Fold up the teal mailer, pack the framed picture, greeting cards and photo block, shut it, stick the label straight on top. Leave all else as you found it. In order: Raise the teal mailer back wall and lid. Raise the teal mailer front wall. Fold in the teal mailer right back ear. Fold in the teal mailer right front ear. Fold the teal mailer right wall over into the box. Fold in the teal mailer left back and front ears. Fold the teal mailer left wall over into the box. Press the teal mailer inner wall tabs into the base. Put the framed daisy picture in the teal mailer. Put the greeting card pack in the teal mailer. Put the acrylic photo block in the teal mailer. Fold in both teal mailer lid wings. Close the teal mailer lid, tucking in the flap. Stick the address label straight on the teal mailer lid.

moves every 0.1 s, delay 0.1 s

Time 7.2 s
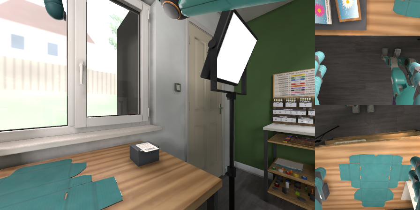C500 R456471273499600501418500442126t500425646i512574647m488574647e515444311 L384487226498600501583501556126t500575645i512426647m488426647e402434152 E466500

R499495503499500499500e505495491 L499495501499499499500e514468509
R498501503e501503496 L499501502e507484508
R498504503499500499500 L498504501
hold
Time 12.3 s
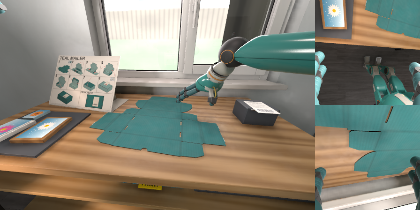C524 R541547368484580559402483497126t500425646i512574647m488574647e589498269 L418485312524596512597476498126t500575645i512426647m488426647e379424235 E508524

L514493526510486472500e478529494
L515489530511485468500e478534496
L514486533511484466500e479537498
L512482536510483464500e481541500
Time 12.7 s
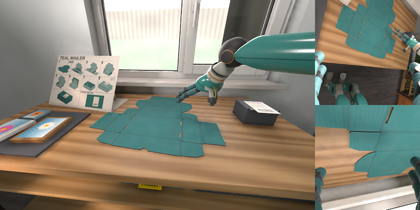C524 R541547368484580558402483497126t500425646i512574647m488574647e589498270 L425481324557575534577437509126t500575645i512426647m488426647e371435233 E508524

L509480539509481462500e483545504
L506480542507480460500e486550509
L505481544504480459500e490551515
L503487544501480460500e497550518
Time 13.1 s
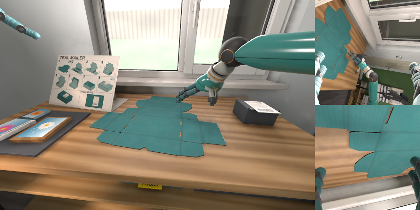C524 R541547368484580558402483497126t500425646i512574647m488574647e589498270 L429471342574531559527405515126t500575645i512426647m488426647e364454235 E508524

L504495544497480460500e503552524
L506505544492480461500e509552527
L513514542488482463500e515548531
L522523539485484465500e521544534
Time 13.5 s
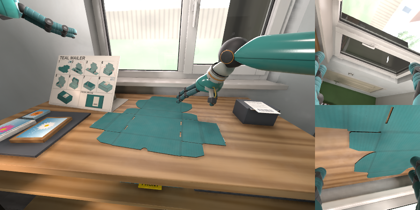C524 R541547368484580559402483497126t500425646i512574647m488574647e589498269 L430469361561495579466409521126t500575645i512426647m488426647e365475244 E508524

L534534536481486469500e527541537
R500498501 L544537529478488473500e532534537
L551544522474491477500e536527536
L550550517471491479500e537521534
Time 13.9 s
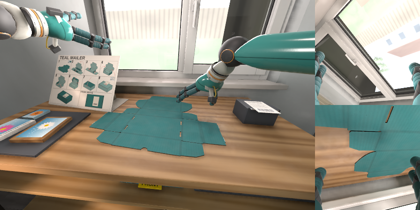C524 R541547368484580558402483497126t500425646i512574647m488574647e589498270 L445484376542497591426442533126t500575645i512426647m488426647e376492260 E508524

L542556512467490482500
L531561507465489484500
L520558501466488487500
L514556495467488490500
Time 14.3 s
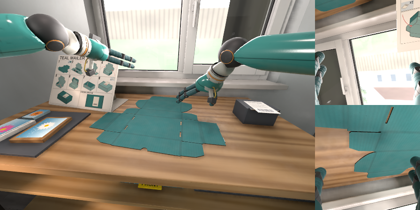C524 R541547368484580558402483497126t500425646i512574647m488574647e589498270 L461509381532530590409482538126t500575645i512426647m488426647e390499273 E508524

L510549490469489492500e517496514
L508542487473491494500e514494512
L506535486476492495500e512496510
L506529485479493497500e511497509
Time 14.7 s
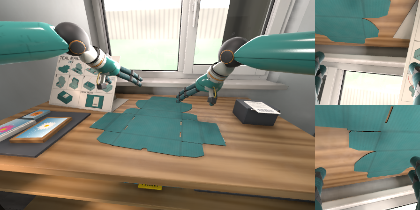C524 R541547368484580558402483497126t500425646i512574647m488574647e589498270 L465530376525563574404508526126t500575645i512426647m488426647e398499279 E508524

L506522486483494498500e510497507
L505516488487496499500e508498505
L504511491490497499500e506498504
L502508494494498500500
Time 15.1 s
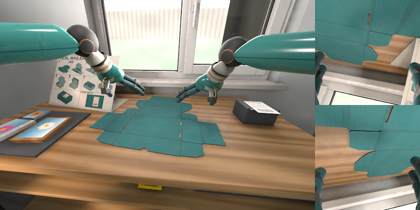C524 R541547368484580559402483497126t500425646i512574647m488574647e589498270 L467539370522578559403517515126t500575645i512426647m488426647e402498282 E508524

L501502498498499500500
hold
hold
R499511501t500502500i500499500m500499500 L499509507t500498500i500502500m500502500
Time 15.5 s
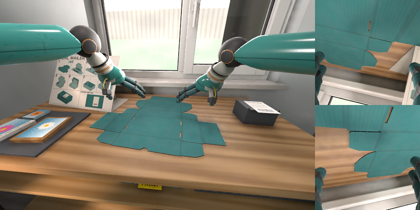C524 R541547368484580558402483497126t500425646i512574647m488574647e589498270 L468541369522580557402517513126t500575645i512426647m488426647e403498282 E508524

R498522501t500510500i500490500m500490500 L499518514t500490500i500510500m500510500
R498528501t500512500i500488500m500488500 L499523518t500488500i500512500m500512500
R499525502t500511500i500489500m500489500 L500520519t500489500i500511500m500511500
R498525501t500504500i500501500m500501500 L500520518500500500500t500496500i500499500m500499500
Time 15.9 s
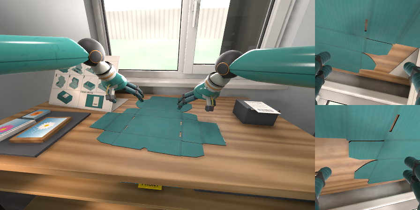C524 R540554369484580558402483497114t500434646i512565647m488565647e586501269 L467547374522580556402517513115t500567646i512435647m488435647e407500283 E508524

R498526501t500504502i500497501m500497501 L499521517t500496502i500504501m500504501
R498521501t500497500i500497500m500497500 L499521517t500503500i500503500m500503500
R500515500t500501499i500497499m500497499 L499521518t500499499i500503499m500503499
R501511499t500502499i500498499m500498499 L500521518t500498498i500502499m500502499
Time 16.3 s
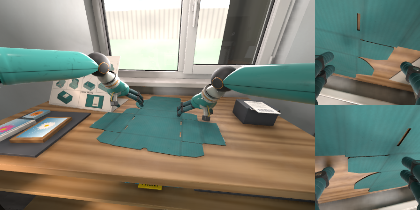C524 R539564370484579559402483497105t500437647i512560647m488560647e582505269 L467557382522580556402517513105t500563647i512441647m488441647e415502286 E508524

Rt500505500i500498500m500498500 L500522517t500497500i500501500m500501500
Rt500515501i500489501m500489501 L500518512t500487501i500510501m500510501
Rt500524501i500482501m500482501 L500514505t500498500i500503500m500503500
Rt500520501i500486501m500486501 L500510501t500491501i500507501m500507501
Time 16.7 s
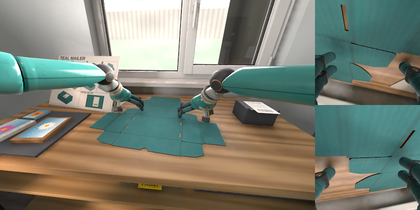C524 R540565370486579559401486497095t500442645i512554647m488554647e581506269 L466564388521580557402517513095t500557646i512445647m488445647e424504288 E508524

Rt500497500i500508499m500508499 Lt500503499i500495499m500495499
Rt500488499i500513499m500513499
Rt500485499 Lt500504500i500495499m500495499
R502508500t500487498
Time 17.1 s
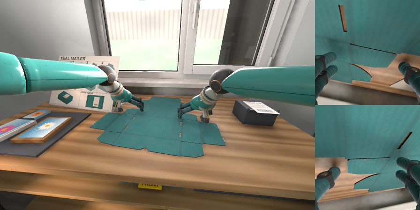C524 R539565370485579559401485496091t500447646i512555647m488555647e581506270 L467565389520579557402515513098t500558645i512443647m488443647e426504289 E508524

Rt500488498 Lt500503501
Rt500487499
R503508498t500487499 L499507498
R500506495 L501506493t500503500
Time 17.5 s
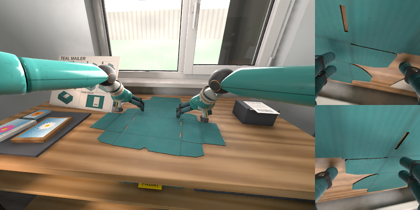C524 R538565370485579560401485496098t500443646i512558647m488558647e581506270 L467565388520579557402515513099t500559645i512442646m488442646e426504289 E508524

R497505492t500489498 L504505489498500497500
R494504490 L505504485
R493503488497501503500t500496499 L504503482497500497500
R495502485495501502500t500501500 L501503479495500498500t500497501
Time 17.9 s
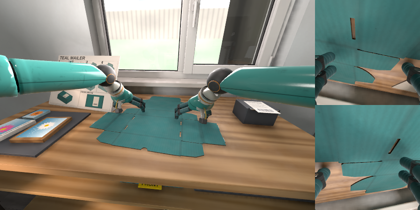C524 R536564367485579559401485496108t500432644i512558647m488558647e582506269 L468564385520579557402515514104t500563645i512442646m488442646e422505287 E508524

R498502481493501502500t500504501 L499503476493500499500
R500502477492501502500t500506501 L498504471492500500500t500496501
R501503474491500501500t500507501 L498504466491501500500
R501503471490500501500t500508501 L499504462490501500500t500497500
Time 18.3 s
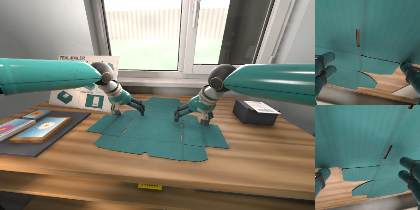C524 R535564360485583553401484497108t500433644i512558647m488558647e586507267 L469564376521583552402516514102t500561646i512442646m488442646e415506284 E508524

R501503469490500501500t500507501 L499504460489501500500e482497493
R502503467489500501500t500506501 L501504458488501501500
R503503466489500501500t500505501 L501504457488501501500
R504503466488500501500 L502504456488502501500
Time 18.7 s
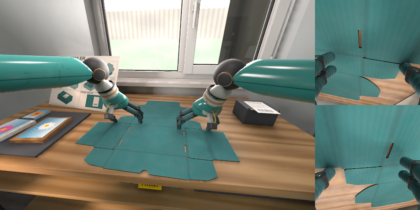C524 R536564347485590542401484499100t500440645i512558647m488558647e591507264 L469564360520590540402516514100t500559645i512442646m488442646e408505281 E508524

R504503466488500500500e514497495 L502504457488502501500
R504503467489500500500t500501501 L503504458489501501500
R505503469490500501500 L503504460490501501500
R506503471490500501500t500500501 L504504462490501501500
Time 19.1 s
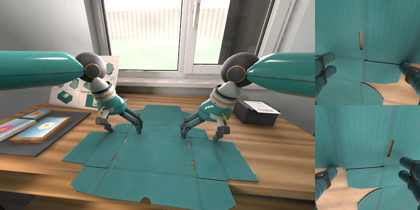C524 R537564332485595527401485500097t500443646i512558647m488558647e597505262 L471564341518595524402515514100t500559645i512442646m488442646e403505279 E508524

R505503474491500500500t500499500 L504504466490501501500
R505503477492500500500t500498500 L503504470492501501500
R504503482494500501500 L501503478494501500500
R502503490496500501500t500498500 L500503487t500499501
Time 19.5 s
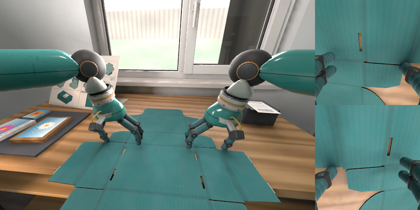C524 R539564322486598517401485501098t500443646i512558647m488558647e601505260 L472564328517598514402515515100t500559645i512442646m488442646e401505278 E508524

Rt500498500
hold
Rt500498500 L499504498
R501498500 L499498500
R502486504t500497499 L500487503
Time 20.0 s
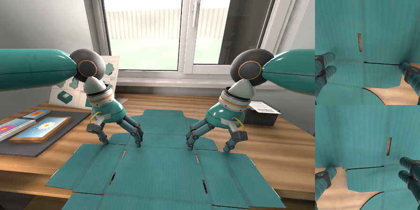C524 R540564321486598515401485501099t500442646i512558647m488558647e602505259 L473564326517598512402515515099t500558646i512442646m488442646e401505278 E508524

R502471509 L500473508
R501460511t500500499 L500461510t500501499
R500465509t500501500 L500465508
R500482505 L500482504
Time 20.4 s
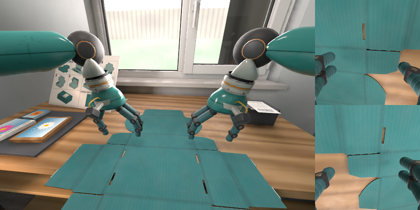C524 R540553323485598514401485502101t500439645i512558647m488558647e602500262 L473554329518598512402516515099t500558646i512442646m488442646e401500280 E508524

R500497501 L500497501
R500501500
hold
hold
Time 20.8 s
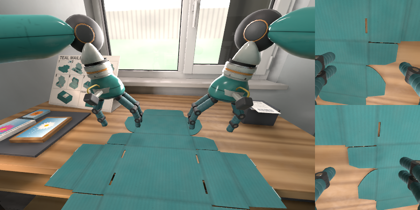C524 R540549325485598514401485502100t500440645i512558647m488558647e601497263 L473549330518598512402516515100t500559645i512442646m488442646e401498281 E508524

hold
R500503499 L500502499
hold
L500502500
hold
